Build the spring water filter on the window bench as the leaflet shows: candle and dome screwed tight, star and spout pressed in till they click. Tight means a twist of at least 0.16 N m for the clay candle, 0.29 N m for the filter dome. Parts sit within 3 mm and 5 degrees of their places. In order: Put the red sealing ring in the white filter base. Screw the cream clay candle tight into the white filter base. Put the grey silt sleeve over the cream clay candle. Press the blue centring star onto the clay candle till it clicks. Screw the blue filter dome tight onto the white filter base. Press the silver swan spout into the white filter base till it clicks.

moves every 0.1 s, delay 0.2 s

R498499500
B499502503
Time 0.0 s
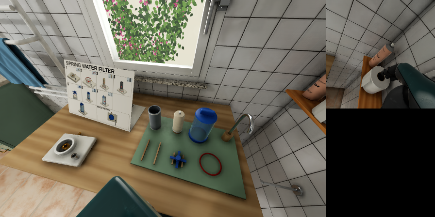C546 R620522289500600499558501581096t515488623i521606624m504606625r487607622l472604602e616536218 E537546

B495507512
B488515526
B481523540
B476530552
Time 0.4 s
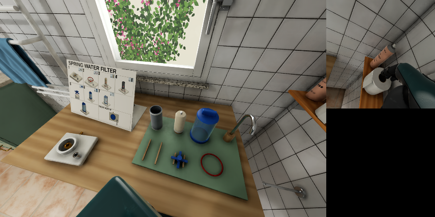C546 R619522289499600500558501581096t515488623i521606624m504606625r487607622l472604602e614536218 E537546

B471535562
B467540571
B464543577
B462545581
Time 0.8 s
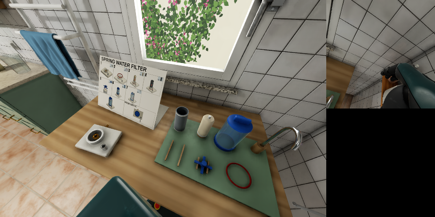C546 R619522289499600499558501581096t515488623i521606624m504606625r487607622l472604602e618536215 E537546

B461545583
B461545583
B462544580
B464542574
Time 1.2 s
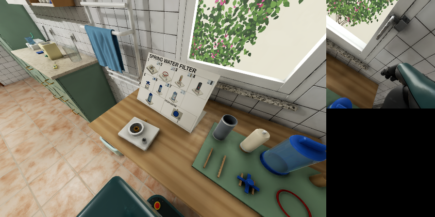C546 R619522289499600499558501581096t515488623i521606624m504606625r487607622l472604602e619536214 E537546

R499500499 B468538567
B473532558
B479526548
B485520535
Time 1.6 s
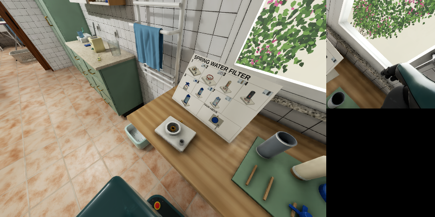C546 R620522288500600499558501581096t515488623i521606624m504606625r487607622l472604602e619536215 E537546

B491513522
hold
hold
hold
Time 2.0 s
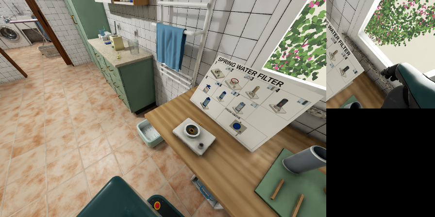C546 R620522288500600499558501581096t515488623i521606624m504606625r487607622l472604602e617536217 E537546

hold
hold
hold
hold
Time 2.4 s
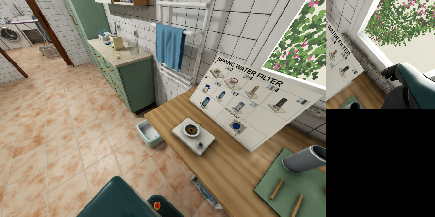C546 R620522289499600499558501581096t515488623i521606624m504606625r487607622l472604602e615536218 E537546

hold
hold
R498498500
R498493500e500495499
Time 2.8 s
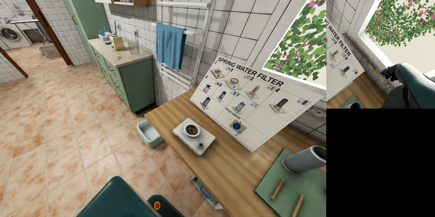C546 R620522289499600499558501581096t515488623i521606624m504606625r487607622l472604602e616536218 E537546

R497487500e500488499
R498480500e500482500
R498476500e500479501
R498473500e500477501
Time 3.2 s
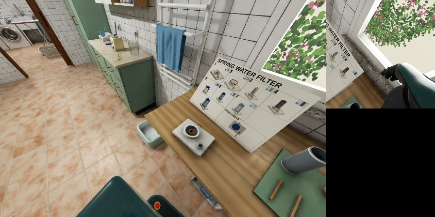C546 R619521289499600499558501581096t515488623i521606624m504606625r487607622l472604602e615536218 E537546

R498473499e500475500
R498475499e500477499
R498478499e500479499
R498480500e501482499
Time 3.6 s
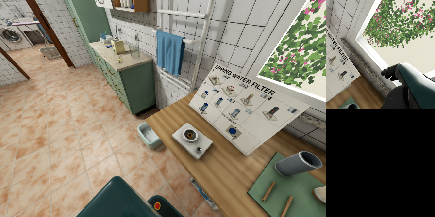C546 R619520289499600499558501581096t515488623i521606624m504606625r487607622l472604602e615536219 E537546

R498479500e501480499
R498476500e500477499
R498478500e500480498
R498480500e501482499
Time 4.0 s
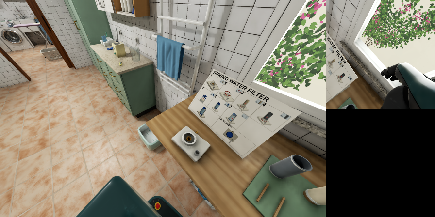C546 R619520289499600499558501581096t515488623i521606624m504606625r487607622l472604602e615536219 E537546

R498479500e501481499
R498476499e501478499
R498475499e500477499
R498477500e500479499
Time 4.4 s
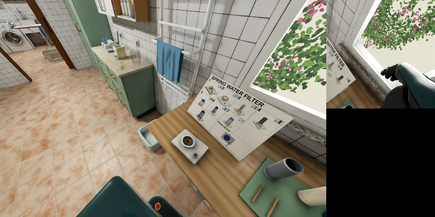C546 R619520289499600499558501581096t515488623i521606624m504606625r487607622l472604602e615536219 E537546

R498479500e500481499
R498481500e501482499
R498483500e502483497
R498488500e502488496
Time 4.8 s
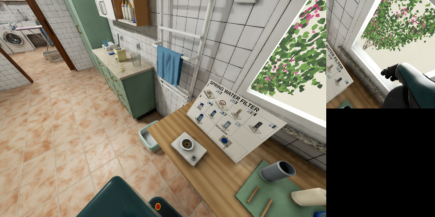C546 R619520289499600499558501581096t515488623i521606624m504606625r487607622l472604602e615536219 E537546

hold
R498499499
hold
hold
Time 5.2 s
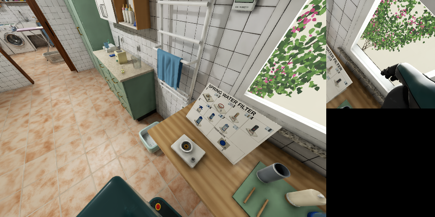C546 R619522289499600499558501581096t515488623i521606624m504606625r487607622l472604602e616536218 E537546

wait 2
Rm500499500
Ri498500500m500485500r500492501l500499501
Ri496500500m500453485r500462496l502480507
Ri495500500m501445465r502437471l505448498
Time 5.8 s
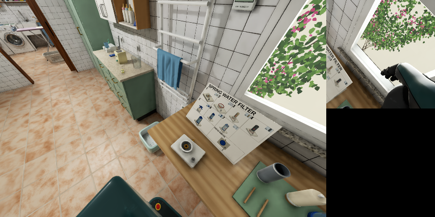C546 R619522289499600499558501581096t515488623i521606624m504605625r487607622l472604602e615536218 E537546

Rm502458453r502446450l507437471
Ri498500500m502482464r502473451l505458452
Rr501495472l502487461
Rl500500482
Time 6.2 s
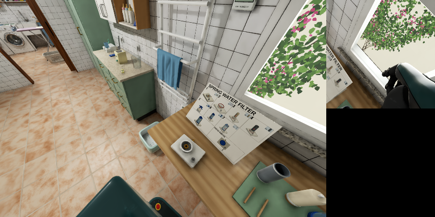C546 R619522289499600499558501581072t515488623i516604624m505546585r489541584l478543589e615536218 E537546

R498499500l500501496
Rm500500499r500500499l501500498 E493501
E473503
E442506
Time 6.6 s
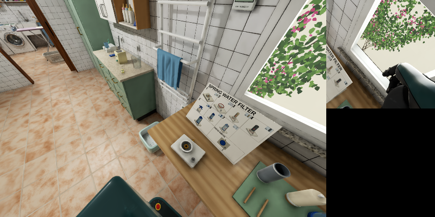C546 R619522289499600499558501581072t515488623i516605624m506543575r490540567l478539561e615536218 E537546

E407510
E376513
E355515
E346516
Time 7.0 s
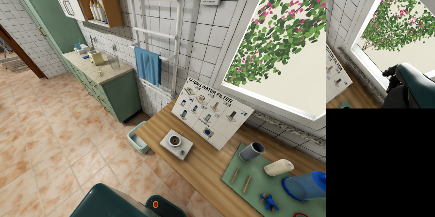C548 R602521315500600499538501593072t515488623i516605624m506544574r490540566l479539560e614535246 E523547

E349516
E365515
E391512
E427508
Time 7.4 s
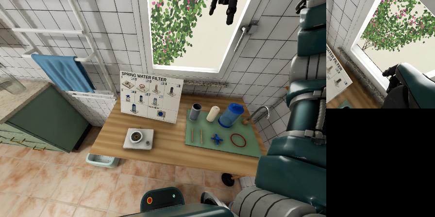C552 R532520359500600499477501597072t515488623i516605624m506544574r490540566l479539560e583534309 E488551

hold
hold
hold
hold
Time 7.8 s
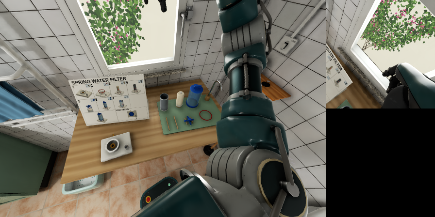C554 R491519363500600499448501586072t515488623i516605624m506544574r490540566l479539560e554533331 E470553

hold
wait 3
R499500498500501501500
R497502499499502502500
R496503499498503503500
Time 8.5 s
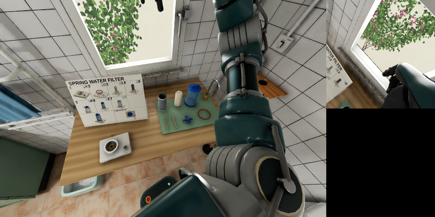C554 R489519363500600499447501585072t515488623i516605624m506544574r490540566l479539560e553533332 E469553

R495505500498503505500e505504500
R493506500497504507500e509505499
R492508500496506508500e509507499
R491510500495508509500e507509500
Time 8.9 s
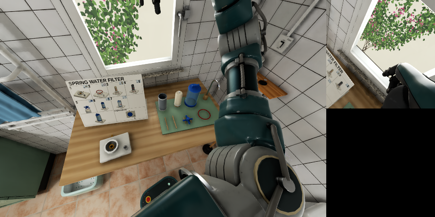C554 R488521363495600497451500587072t515488623i516605624m506544574r490540566l479539560e554534332 E469553

R490511501494509511500e510509499
R488512501492509513500e510509499
R488514501491510514500e513512498
R487515500490511515500e513512498
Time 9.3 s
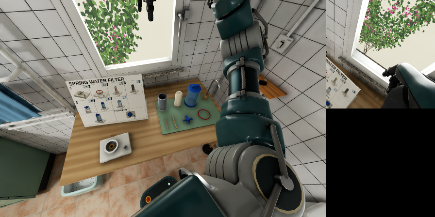C554 R483526364478597489462502593072t515488623i516605624m506544574r490540566l479539560e558538332 E469553

R487515500488513516500e514512497
R486516499486514517500e513512497
R486518499484515518500e515513496
R487518499482515519500e516512495
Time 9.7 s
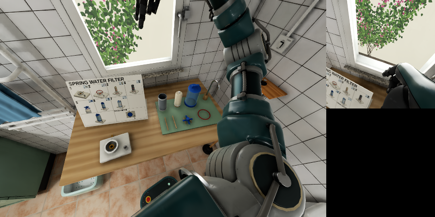C554 R477531364458589480475510596072t515488623i516605624m506544574r490540566l479539560e562541331 E469553

R488519498480516519500e517512494
R488519498478518520500e518513493
R489519497475519521500e519514492
R491519497473519521500e519513491
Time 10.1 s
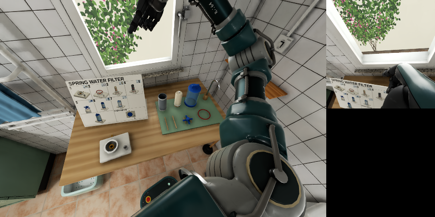C554 R471538364433568472492531595072t515488623i516605624m506544574r490540566l479539560e568546329 E469553

R493520497470520521500e519511490
R495520497468521521500e520511489
R498521497465522520500e520511488
R500522498463522520500e520510487
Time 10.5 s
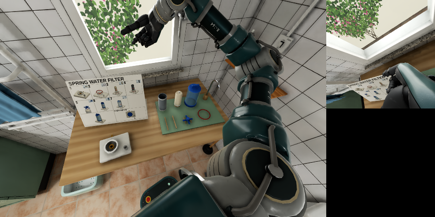C554 R467545363410534474502565576072t515488623i516605624m506544574r490540566l479539560e575551326 E469553

R502523499461523520500e520510486
R505524499459524520500e522508484
R508525498457524519500e522507483
R511526498456524519500e522504482
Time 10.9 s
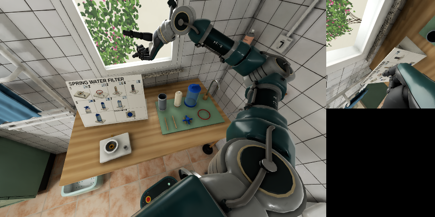C554 R467553364400499496498595533072t515488623i516606624m506544574r490540566l479539560e583555321 E469553

R513528498455524519500
R515529498454524519500
R517529497453524519500
R519530496452525519500
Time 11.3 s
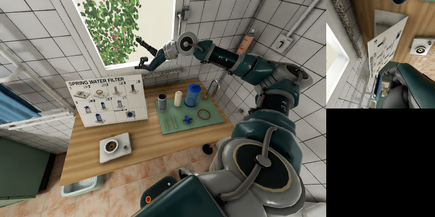C554 R472563366408484537474593476072t515488623i516606624m506544574r490540566l479539560e591557315 E469553

R520530495452525520500
R521531494453525520500
R522530493454525520500
R523529491454525520500
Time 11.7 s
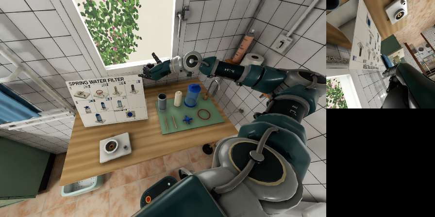C554 R480576367431500572438551441072t515488623i516606624m506544574r490540566l479539560e598557307 E469553

R523528490456525521500
R523527489457525521500
R523525489459525521500
R524522489462525521500
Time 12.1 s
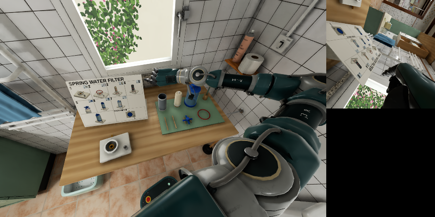C554 R492589365454535582412494453072t515488623i516606624m506544574r490540566l479539560e604554300 E469553

R524520489465525521500e508491483
R524518489467525521500e508488484
R524518489469525520500e505487487
R524516490472524519500
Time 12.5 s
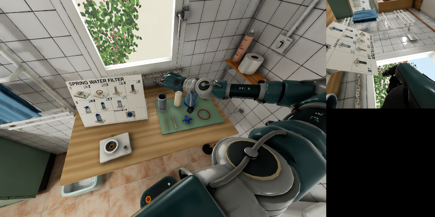C554 R504602360468567566413451507072t515488623i516606624m506544574r490540566l479539560e608550292 E469553

R525514491474524519500
R525512491477524518500
R524511491480523517500e504487489
R522510491482521516500
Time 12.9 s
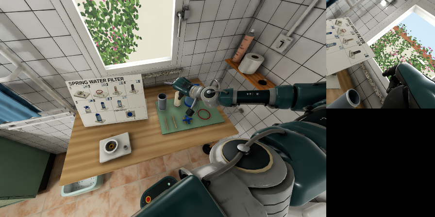C554 R513607356468580551434443549072t515488623i516606624m506544574r490540566l479539560e610546288 E469553

R521509492484520514500
R520508492486519513500e502491491
R519506493489517511500e502489492
R517505493491515510500e501491493
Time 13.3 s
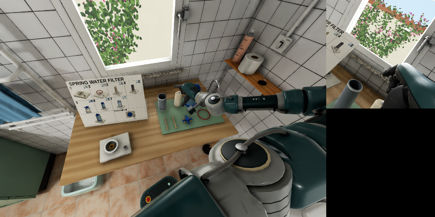C554 R523612353463584540469449580072t515488623i516606624m506544574r490540566l479539560e612541283 E469553

R515504495492514509500e501493494
R513504495493512508500e501494495
R510503496495509506500e501494496
R508502496497507504500
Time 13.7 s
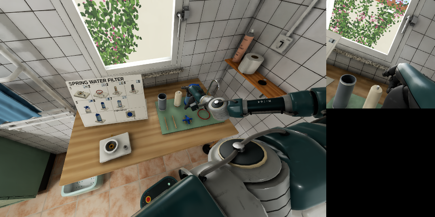C554 R529614351460584537490455589072t515488623i516606624m506544574r490540566l479539560e612539281 E469553

R505501497498505502500
R502500498499503501500
hold
R499500499
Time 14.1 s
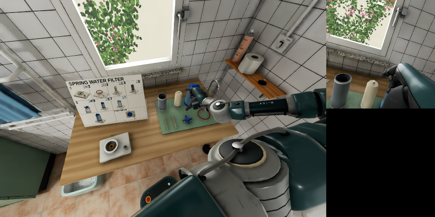C554 R532615350459583537501459591072t515488623i516606624m506544574r490540566l479539560e612537280 E469553

R499500499500500500500
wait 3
R499499499
hold
R498498499
hold
hold
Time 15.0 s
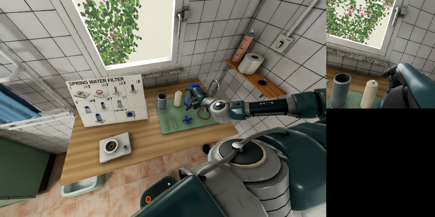C554 R532615350459583537501459591072t515488623i516606624m506544574r490540566l479539560e612537280 E469553

R501501499
R507504498499500500500
R515508498498501498500t500503501i500498501
R526516497494502494500t500508501i500492501
R534525497490503490500t500511501i500489501
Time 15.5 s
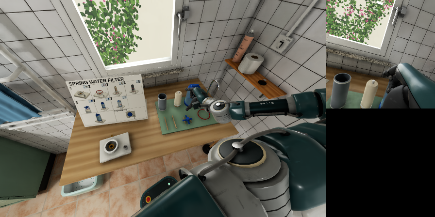C554 R533615350459583537502460592072t515488623i516606624m506544574r490540566l479539560e612537279 E469553

R538531497487504486500t500512501i500488501
R539534498485505484500t500510497i500488492
R540535499484505484500t500511491i500487486
R539536499484505485500t500512484i500488483
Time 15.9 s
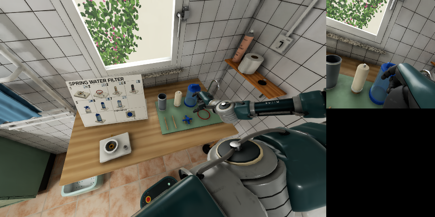C554 R546625349471591528501471596055t515499624i516594625m506544574r490540566l479539560e611533278 E469553

R538535499485505486500t501510485i501490489
R535533498486505488500t501510490i501490496
R529526498490503491500t501511496i501490499
R521518497t501510499i501495500
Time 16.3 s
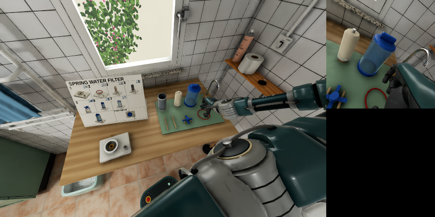C554 R563640348492599508504492600031t516514611i516577608m506544574r490540566l479539560e608531285 E469553

R511509498t501509500i501495500
Rt500499500i500498500
Rt500501498i501492497m500500498r500501498l500500498
Rt500499500i500498500m500500501r500501500l500500499
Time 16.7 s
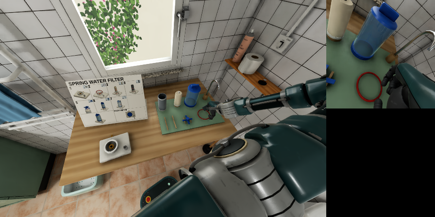C554 R573648347500600500506500600015t517526607i517568608m506544574r490540566l479539560e607533288 E469553

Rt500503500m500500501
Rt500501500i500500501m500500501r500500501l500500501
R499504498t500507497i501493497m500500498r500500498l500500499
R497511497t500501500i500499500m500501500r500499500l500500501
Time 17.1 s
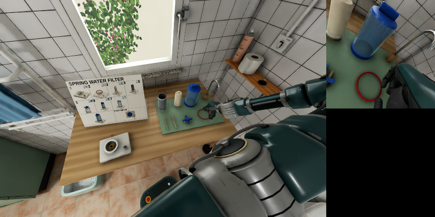C554 R573648347500600500506500600012t517526606i518564607m506543574r490540566l479539559e607533288 E469553

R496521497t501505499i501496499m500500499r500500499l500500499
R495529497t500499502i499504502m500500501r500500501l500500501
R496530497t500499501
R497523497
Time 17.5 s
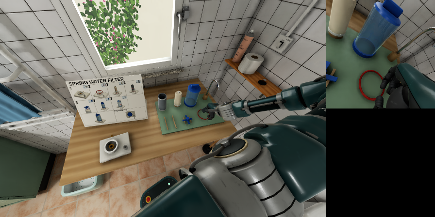C554 R572654346500600500506500600006t518531605i518561607m506544573r490540565l478539559e608540291 E469553

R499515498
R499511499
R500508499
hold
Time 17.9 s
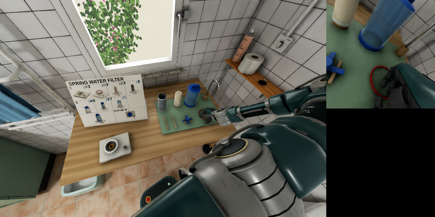C554 R571662346500600500506500600009t517530606i518564608m506543574r490540566l478539560e607545293 E469553

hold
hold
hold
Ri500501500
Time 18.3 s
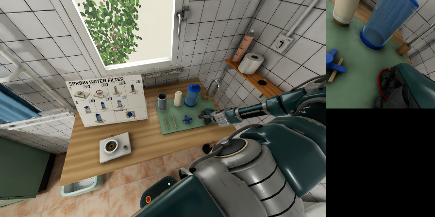C554 R571664346500600500506500600009t517529606i518565607m506543574r490540566l478539560e607547294 E469553

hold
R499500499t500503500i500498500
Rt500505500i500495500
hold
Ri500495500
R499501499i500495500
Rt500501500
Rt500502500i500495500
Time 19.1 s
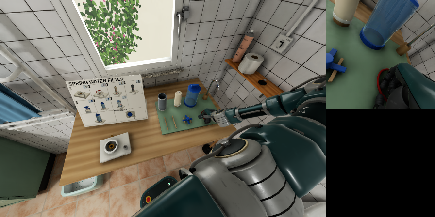C554 R571664346500600500506500600003t517534606i518560608m506543574r490540566l478539560e607547294 E469553

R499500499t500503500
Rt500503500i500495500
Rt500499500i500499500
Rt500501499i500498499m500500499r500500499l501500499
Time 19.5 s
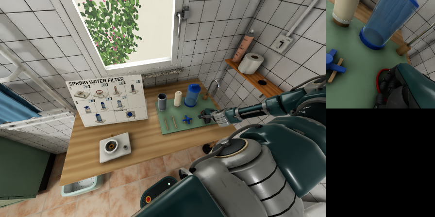C554 R571664346500600500506500600000t517536607i519556608m506543574r490540566l478539560e607547294 E469553

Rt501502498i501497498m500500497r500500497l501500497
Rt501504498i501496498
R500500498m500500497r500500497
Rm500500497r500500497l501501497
